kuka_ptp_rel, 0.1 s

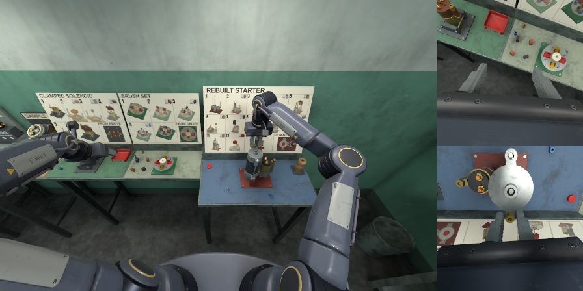R joints 22 65 76 64 103 -101 -148, 590 -169 217, 0 0 -100, -9 100 0, 21. L joints 61 9 35 102 156 -29 -3, 482 472 259, 56 15 -82, 26 -97 0, 76. Torso joints 535. Base. Head 0 45. Camera 55 1 749, 71 0 -71, 0 -100 0

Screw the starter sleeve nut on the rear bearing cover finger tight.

R: PTP_REL {A1 0.01, A2 -0.02, A3 -0.07, A4 -0.13, A5 0.07, A6 -0.06, A7 -0.43}
R: GRIP(0.1)
